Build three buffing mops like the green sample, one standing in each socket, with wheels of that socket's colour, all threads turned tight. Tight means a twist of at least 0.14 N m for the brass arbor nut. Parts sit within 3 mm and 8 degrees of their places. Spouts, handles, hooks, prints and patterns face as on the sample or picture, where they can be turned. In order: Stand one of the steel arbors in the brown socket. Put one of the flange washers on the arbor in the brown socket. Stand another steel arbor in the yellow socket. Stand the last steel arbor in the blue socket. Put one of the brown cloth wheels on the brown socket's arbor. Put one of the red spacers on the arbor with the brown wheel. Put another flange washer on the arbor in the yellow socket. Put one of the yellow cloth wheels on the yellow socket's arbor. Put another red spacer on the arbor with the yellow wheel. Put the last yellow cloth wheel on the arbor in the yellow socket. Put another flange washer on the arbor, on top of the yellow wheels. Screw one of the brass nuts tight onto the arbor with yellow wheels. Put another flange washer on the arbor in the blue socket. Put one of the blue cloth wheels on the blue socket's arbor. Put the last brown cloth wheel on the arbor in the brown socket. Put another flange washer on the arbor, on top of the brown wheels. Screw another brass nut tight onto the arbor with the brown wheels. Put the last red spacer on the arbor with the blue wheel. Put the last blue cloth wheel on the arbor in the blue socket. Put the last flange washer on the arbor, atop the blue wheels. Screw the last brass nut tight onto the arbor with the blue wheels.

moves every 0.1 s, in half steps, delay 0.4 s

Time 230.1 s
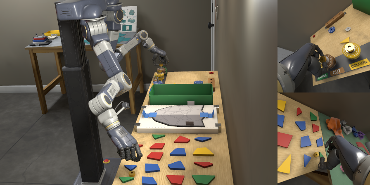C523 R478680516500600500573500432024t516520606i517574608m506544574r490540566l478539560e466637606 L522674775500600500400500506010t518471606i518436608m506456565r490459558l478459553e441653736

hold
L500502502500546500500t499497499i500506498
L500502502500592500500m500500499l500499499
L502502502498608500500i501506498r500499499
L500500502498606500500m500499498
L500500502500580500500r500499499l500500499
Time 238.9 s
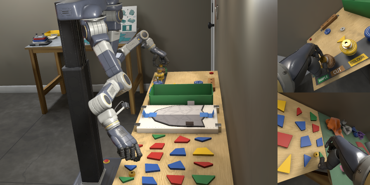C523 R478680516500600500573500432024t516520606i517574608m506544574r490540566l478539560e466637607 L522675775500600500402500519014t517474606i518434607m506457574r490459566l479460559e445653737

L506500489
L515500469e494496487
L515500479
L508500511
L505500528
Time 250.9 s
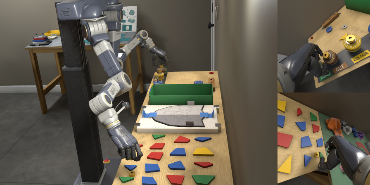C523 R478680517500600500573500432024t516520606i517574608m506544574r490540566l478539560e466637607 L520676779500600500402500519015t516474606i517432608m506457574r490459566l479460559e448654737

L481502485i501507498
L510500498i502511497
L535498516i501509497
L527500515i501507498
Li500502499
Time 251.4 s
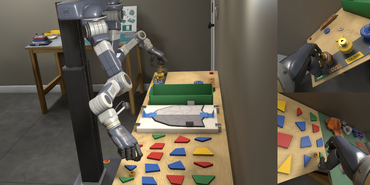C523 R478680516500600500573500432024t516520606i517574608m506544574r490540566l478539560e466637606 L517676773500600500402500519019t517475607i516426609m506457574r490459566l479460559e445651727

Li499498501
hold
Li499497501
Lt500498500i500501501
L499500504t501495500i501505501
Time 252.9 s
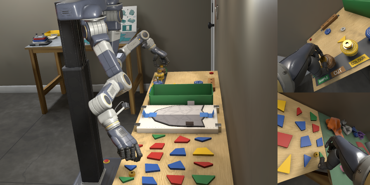C523 R478680516500600500573500432024t516520606i517574608m506544574r490540566l478539560e466637607 L523675775500600500402500519011t518471606i517435608m506457571r490459563l479460557e446653736

Lm500500497r500499497l500500498
Lt500479490i497512492m500500497l500499498
Lt500480490m500500497r500499497l500499498
L501502504m500499498l500499498
Lr499499498
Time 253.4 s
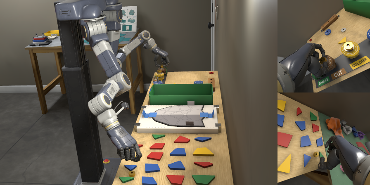C523 R477680516500600500573500432024t516520606i517574608m506544574r490540566l478539560e466637607 L525676774500600500402500520008t520471606i523441607m506457567r490460560l479460554e447654738

hold
L508500509t500481491i497512493m500499499r499498499l500499499
Li498511495
Lt499486493i500510497r500499500
Lt498486492i501512494
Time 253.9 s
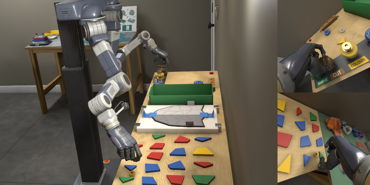C523 R477680516500600500573500432024t516520606i517574608m506544574r490540566l478539560e466637607 L524676772500600499402500520000t521465604i524447604m506456563r490458556l478459551e446653736

hold
L501500514500500500500t499486491
L502500514500506500500t498492495i501505496m500501503r500501502l500501501
L507500515500514500500t497505500i499491501m500501506r501504504l501502505
L507500517500518500500t495516502i497480503m500502508r500502508l501503506
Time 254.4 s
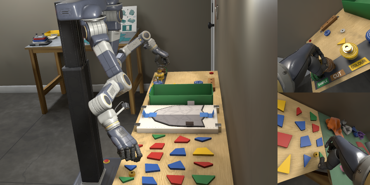C523 R477680516500600500573500432024t516520606i517574608m506544574r490540566l478539560e466637607 L525676772500600500402500520000t522459604i520450605m506455562r490457556l478458551e446654736

L503500516500520500500t495518503i497479504m500500506r500501505
L495500515502526500500t494516503i498487502m500500506r500500503
L487500517500530500500t493511501m500500504r500500502l500500502
L482500515498522500500t492505500r500500502
L483498507t494500499r500500502
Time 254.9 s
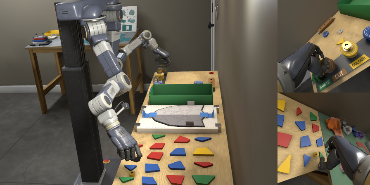C523 R477680516500600500573500432024t516520606i517574608m506544574r490540566l478539560e466637607 L526675773500600500405500531006t524468605i518437607m506457569r490460562l479461556e447655741

L488496500t499496500i500501500r500500502l501500502
L494498499t501495500
Lt502496500
Li500501500
hold
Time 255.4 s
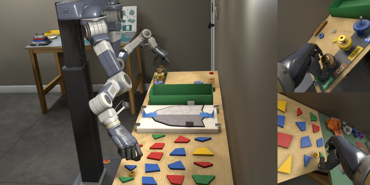C523 R478680516500600500573500432024t516520606i517574608m506544574r490540566l478539560e466637607 L523675775500600500411500546023t515481607i517429608m506457574r490460565l478461558e449655746

hold
Lt500497500i500505500
Lt500496500
Li500505500
Lt501497500i501505500
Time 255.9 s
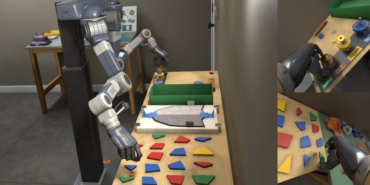C523 R478680516500600500573500432024t516520606i517574608m506544574r490540566l478539560e466637606 L522675775500600500411500546018t517476607i517430608m506457574r490460566l479461560e449655745

Li500503500
Lt500499499i501503499
Lt500492496i502509495m500500498r500500498l500500498
Lt501484492i503516490m500500497r500500497l500500497
Lt502482491i503517489m500500497
Lt502481491i504520489m500500497r500500497l501500497
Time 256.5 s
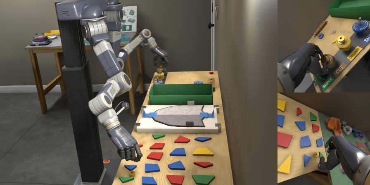C523 R478680516500600500573500432024t516520606i517574608m506544574r490540566l478539560e466637606 L522675775500600500411500546011t518472607i518436608m506457574r490460566l479461560e449655745

L500500500t502480491m500500497r500500497
L502502500m500500497l501499498
L506502499500502500500i503520488m500500497r500500497l500500498
L508502497
L509502494m500500497r500499497l500500498
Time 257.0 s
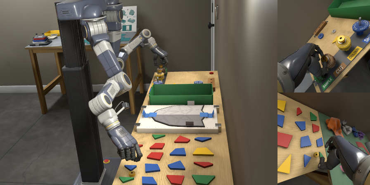C523 R478680516500600500573500432024t516520606i517574608m506544574r490540566l478539560e466637606 L522675775500600500411500546010t518471606i520437608m506457571r490460563l479461557e449655745

L511502494
L513504494500500498500
Lm500499498r499499498l500499499
Lt502479489i504520487
hold
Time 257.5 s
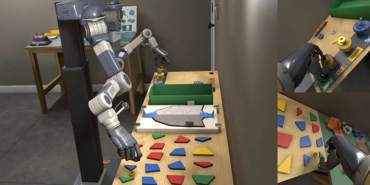C523 R477680516500600500573500432024t516520606i517574608m506544574r490540566l478539560e466637607 L524675774499600500412499547010t517471607i518437609m506457566r490460559l479461553e449655747

Lt502479490m500499499r500499499l500499499
L505502495498508500500
L507502493500524500500
L508502490500534500500
L506502489498538500500
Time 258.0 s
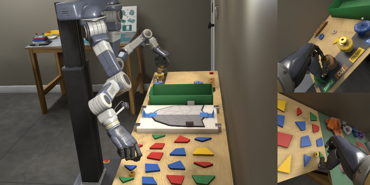C523 R477680516500600500573500432024t516520606i517574608m506544574r490540566l478539560e466637607 L525675774500600501411500546010t518471606i519439608m506456563r490458557l479459552e449656747

L504502489498540500500
L504502487500540500500
L504502487500532500500
L504502489498518500500
hold
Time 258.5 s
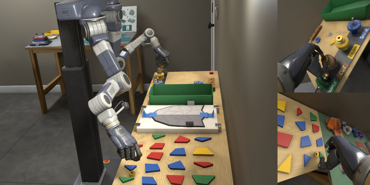C523 R477679516500600500573500432024t516520606i517574608m506544574r490540566l478539560e466637607 L525675774500600500423500564010t519471607i519439608m506455563r490458556l478459551e451656754

hold
L502502487500514500500
L501502484500524500500
L499502484500528500500
L497502484500530500500
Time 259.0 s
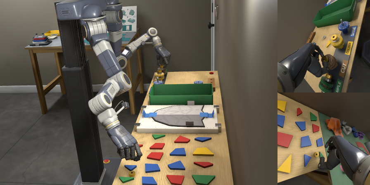C523 R477679516500600500573500432024t516520606i517574608m506544574r490540566l478539560e466637607 L525675773500600500439500579010t520472607i519439608m506455563r490458556l478459551e454656761

L497502482498530500500
L495502483498528500500e504496524
L495502485500518500500
hold
hold
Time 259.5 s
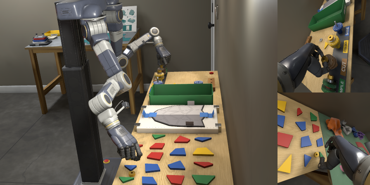C523 R478679517500600500573500432024t516520606i517574608m506544574r490540566l478539560e466637607 L525675773501600501454500589010t521472607i519439609m506455563r490458556l478459551e455655765

L495502483500520502500
L493502481500534502500
L493502483498526500500t497479489r500499500
hold
hold
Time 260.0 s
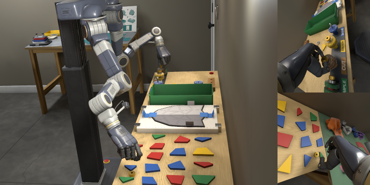C523 R478679516500600500573500432024t516520606i517574608m506544574r490540566l478539560e466637606 L524675772501600500464500593010t521472607i519439609m506455563r490458556l478459551e456654769

hold
L497498496500500500500
hold
hold
hold
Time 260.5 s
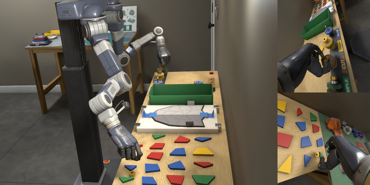C523 R478679517500600500573500432024t516520606i517574608m506544574r490540566l478539560e466637606 L524675772501600500478500598010t522472607i518439609m506455563r490457556l478459551e458653772

L498498500500500500500t496479489i504520485
hold
L499500496
hold
Lt499480490i504519487
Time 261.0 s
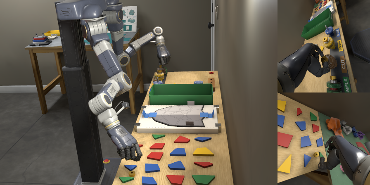C523 R478679516500600500573500432024t516520606i517574608m506544574r490540566l478539560e466637606 L524675772501600500477500597010t521472607i518439609m506455563r490457556l478459551e458653772

L500500490t499490496i502510495
L498504480500494502500t501500500i500501500
L498504478500488502500t500502500i499498500
L497504482500484500500t500502500i500496500
L497502492500482500500t499503500i500495500
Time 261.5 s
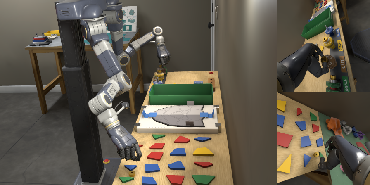C523 R477679516500600500573500432024t516520606i517574608m506544574r490540566l478539560e466637606 L523675773501600500476501597010t518471607i518439609m506455563r490457556l478459551e457653772

L497502507500484500500t498504499i499492500m500501503r500501502l500501501
L497500517500488500500t498503498i499494499m500502507r500503504l500501503
L494498523t498502498m500502507r500502507l501503504
L494498521t499500498i500500499m500501507l501501505
Lt500497499m500500505r500500504
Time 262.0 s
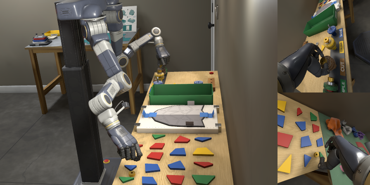C523 R478680516500600500573500432024t516520606i517574608m506544574r490540566l478539560e466637607 L523675771500600500465500594017t519477609i518436609m506455563r490457556l478459551e455655767

Lt500496500r500500502l500500502
Lm500499502r500500502l500500502
Lt500499500i500498500r500500502
L500488502t499505500i499495500l500500502
L503472504500498500500t500505500
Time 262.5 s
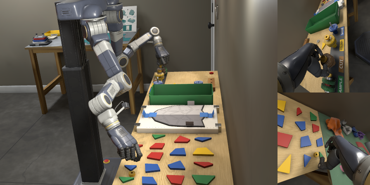C523 R477680516500600500573500432024t516520606i517574608m506544574r490540566l478539560e466637606 L522675775500600500460500592021t516479606i517430608m506457572r490459563l479461557e455655768

L521468506500490500500
L546476510498478500500
L567492512498470502500
L580510516498466502500
L584518517498464500500
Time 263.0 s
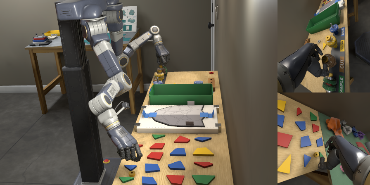C523 R478680516500600500573500432024t516520606i517574608m506544574r490540566l478539560e466637606 L523672775500600500459500591024t516480607i516426608m506456574r490459566l478461559e456654769

L586522517498464500500
L586522517498466500500
L584522517498466500500
L584522517498464500500
L586522517498464502500
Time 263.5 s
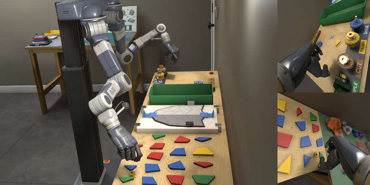C523 R478680516500600500573500432024t516520606i517574608m506544574r490540566l478539560e466637606 L542671778498600498436500577025t517481607i516425608m506456574r490459566l478461559e464651778

L586522517500466502500
L584522517500466500500
L584522517500464500500
L584522517500464500500
L582524518498466500500
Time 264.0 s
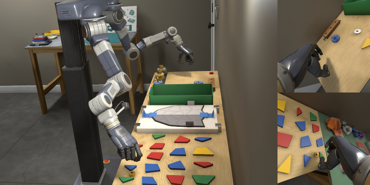C523 R478680516500600500573500432024t516520606i517574608m506544574r490540566l478539560e466637606 L566678782496600495414499552025t517481607i516425608m506456574r490459566l478461559e476646783

L578528516498466500500
L561532513500472500500
L538536509502482500500
L518530507502492500500
hold
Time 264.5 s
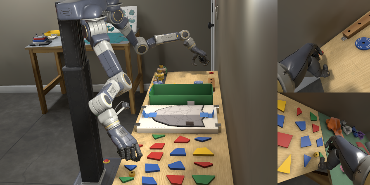C523 R478680516500600500573500432024t516520606i517574608m506544574r490540566l478539560e466637606 L590684787495600492402497521025t517481607i516425608m506456574r490459566l478461559e492638785

hold
hold
hold
L496514501500498500500
L496526501
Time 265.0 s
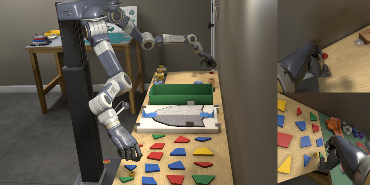C523 R478680516500600500573500432024t516520606i517574608m506544574r490540566l478539560e466637606 L600691789496600491400496507025t517481607i516425608m506456574r490459566l478461559e501632783

L496528501
L498520500
L498512500
L498506500
Li500499500
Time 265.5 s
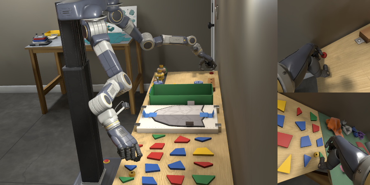C523 R478680516500600500573500432024t516520606i517574608m506544574r490540566l478539560e466637606 L600694789496600491400496506025t517481607i516425608m506456574r490459566l478461559e501632782

L492504501
L484504501i500498501
L476504500
L472504501
L468504502
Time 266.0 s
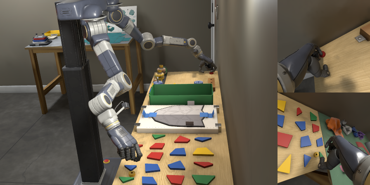C523 R477680516500600500573500432024t516520606i517574608m506544574r490540566l478539560e466637606 L600697789497600492400497506025t517481607i516426607m506456574r490459566l478461559e501632781

L467504500
L471504499
L480498500i499500502
L492490501
L511484502
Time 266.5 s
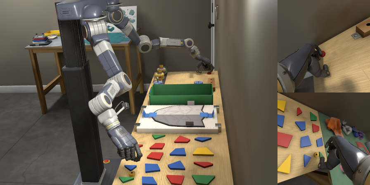C523 R478680516500600500573500432024t516520606i517574608m506544574r490540566l478539560e466637606 L595697789497600492400497506026t517481607i517424607m506456574r490459566l478461559e495637782

L525482502i500501500
L530490499i500501499
L528496499
L516498501i500500499
L504498501
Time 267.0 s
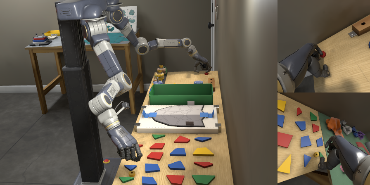C523 R478680516500600500573500432024t516520606i517574608m506544574r490540566l478539560e466637606 L592695789496600492400497506026t517481607i516424609m506456574r490459566l478461559e493638782

hold
hold
hold
L498508500499500496500t500497500i500504500
L500516500499500492500t500496499i501505499m500500499
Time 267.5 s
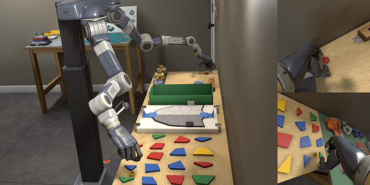C523 R478680516500600500573500432024t516520606i517574608m506544574r490540566l478539560e466637606 L598694788496600492400496506026t517481607i516425608m506456574r490459566l478461559e499634782

L498518500t500498500i500503500m499500500
L498514500t500496499i501505499m500500499r500500499
L498510500t501490497i502510496m500500497r500500497l501500498
L500506500t500501500i500501500m500500501r500501500l501500500
Lt500503501i499496501
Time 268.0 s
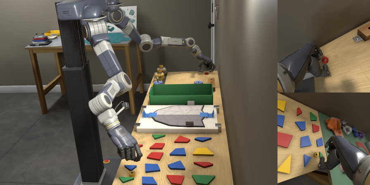C523 R478680516500600500573500432024t516520606i517574608m506544574r490540566l478539560e466637606 L599696788499600491400499506022t517479606i517428608m506456574r490459566l478461559e498635782

Lt500505502i499493503m500500502r500500502
Lt500502501i499497501l500500501
Li500499500
hold
hold
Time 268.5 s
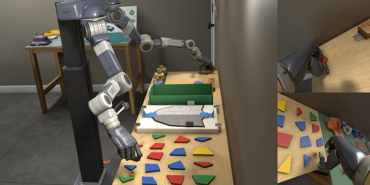C523 R478680516500600500573500432024t516520606i517574608m506544574r490540566l478539560e466637606 L599699788499600491400500506017t517476606i517432607m506456574r490460565l479461559e499634781

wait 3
Lt500495500i500505500
hold
Li501505500
Li501505500
Li501505500
Lt500502500i500501500
Lt500499499i500501499m500500499r500500498l500500499
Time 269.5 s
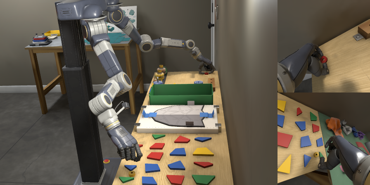C523 R478680516500600500573500432024t516520606i517574608m506544574r490540566l478539560e466637606 L599699788499600491400500506015t517474607i517433608m506456574r490460566l479461560e498634781

Lt500497498i500502498m500500497r500500497l501500497
hold
Lt501496499i501505499m500500497r500500497l501500497
Lm500500497r500500497l500500497
Lm500500497
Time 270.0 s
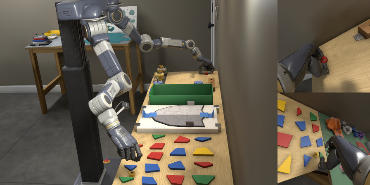C523 R478680516500600500573500432024t516520606i517574608m506544574r490540566l478539560e466637606 L599699788499600491400500506014t517474607i518435608m506456574r490460565l479461559e498634781

Lm500500497r500500497l500500498
Lm500500497l500499498
hold
L496494499i500505498m500500497r500499498l500499498
L493484497
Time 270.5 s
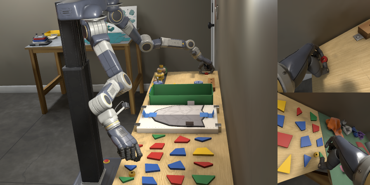C523 R478680516500600500573500432024t516520606i517574608m506544574r490540566l478539560e466637606 L599699788499600491400500506012t518472607i518435608m506456569r490460561l479461555e498634781

L484472493500502500500
L471462483500508500500m500499499r499499499l500499499
L454462470500516500500
L437468454500520500500
L425474446500522500500
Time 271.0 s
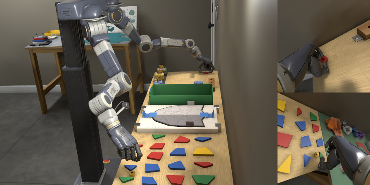C523 R478680516500600500573500432024t516520606i517574608m506544574r490540566l478539560e466637606 L598696787499600491400500506012t518472607i517435608m506456564r491459558l479460552e497635781

L421474443500524500500
L418474441500524500500
L418474441498524502500
L418474441498526502500
L418474440498526502500
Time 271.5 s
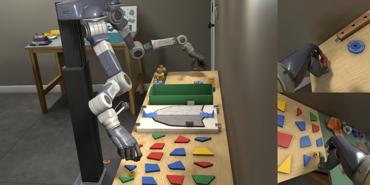C523 R478680516500600500573500432024t516520606i517574608m506544574r490540566l478539560e466637606 L583687776499600492403501522012t518472607i517435608m506455564r490458557l478459551e484644780

L418474440498524502500
L418474441500524502500
L418474441500526500500t498497498i501505497r500499499
L418474441498526500500
L418476441498526502500
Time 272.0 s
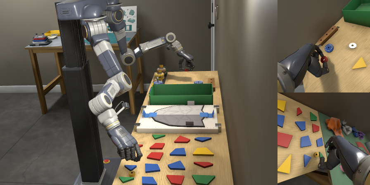C523 R478680516500600500573500432024t516520606i517574608m506544574r490540566l478539560e466637606 L560680759497600492410500544012t518472607i517435608m506455564r490458557l478459551e468652772

L416476442500526502500
L416478442500524502500
L418480440500524502500
L423486445498524502500
L430494452498522502500
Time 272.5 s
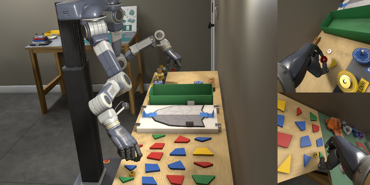C523 R478680516500600500573500432024t516520606i517574608m506544574r490540566l478539560e466637606 L535672741495600494425500566012t517472606i517435608m506455564r490458556l478459551e453656757

L447506465500516500500e457488453
L466520478500508500500e464486456
L482522489
hold
L498502502500502500500
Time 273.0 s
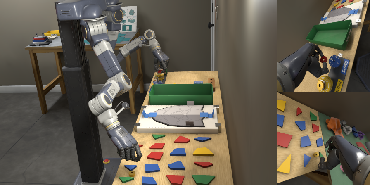C523 R478680516500600500573500432024t516520606i517574608m506544574r490540566l478539560e466637607 L517669727494600495438500579012t517472606i517435608m506455564r490458556l478459551e442655746

Lt500498499i501506497
hold
hold
L498504502
L500508502
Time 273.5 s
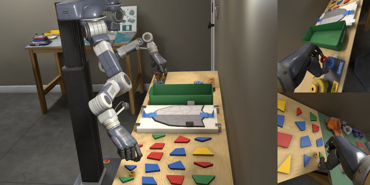C523 R478680516500600500573500432024t516520606i517574608m506544574r490540566l478539560e466637607 L514672725493600495440500580012t517472606i517435608m506455564r490458556l478459551e436652739

L500510502
L501510504
L499510504
L498510502
hold
